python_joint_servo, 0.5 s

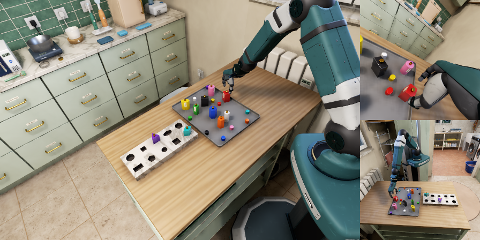R joints 68 39 107 -5 3, 293 -563 852, 4 1 -100, 32 -95 0, 32, tips 15 14 124, 15 79 126, 7 44 74. Torso joints 620. Base. Camera 438 335 1550, 9 -69 -72, -100 -4 -9
arm.servo_j([1.194, 0.687, 1.871, -0.086, 0.060])
arm.gripper.move(0.032)
arm.move_thumb(0.015, 0.014, 0.124)
arm.move_index(0.015, 0.079, 0.126)
arm.move_middle(0.007, 0.044, 0.074)
torso.move(0.620)
base.move(0.000, 0.000, 0.000)

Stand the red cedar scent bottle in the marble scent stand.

arm.servo_j([1.185, 0.692, 1.857, -0.077, 0.068])
arm.gripper.move(0.033)
